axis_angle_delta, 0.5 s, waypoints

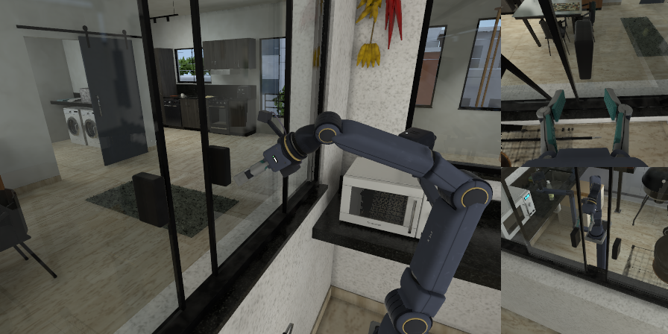R 496 81 1443, 82 0 -57, 0 -100 0, 67. Camera 166 632 1691, 48 -81 -34, -87 -50 -2

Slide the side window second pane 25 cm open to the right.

position: 5.8 -0.4 0.5; rotation: 0.00 0.54 0.84 0.6; gripper: 5.4
